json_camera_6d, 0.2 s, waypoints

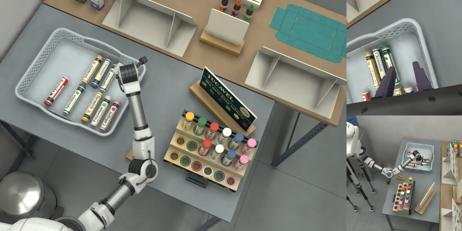R -194 -164 1665, -14 -6 99, 82 55 15, 35. Base. Camera 2494, 7 -37 -93
{"arm": {"position": [-0.194, -0.164, 1.665], "rotation": [0.553, -0.833, 0.031, 0.821, 0.551, 0.148], "gripper": 0.035}, "base": [0.000, 0.000, 0.000]}

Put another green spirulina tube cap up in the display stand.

{"arm": {"position": [-0.226, -0.192, 1.703], "rotation": [0.503, -0.854, 0.134, 0.846, 0.518, 0.124], "gripper": 0.035}, "base": [0.000, 0.000, 0.000]}
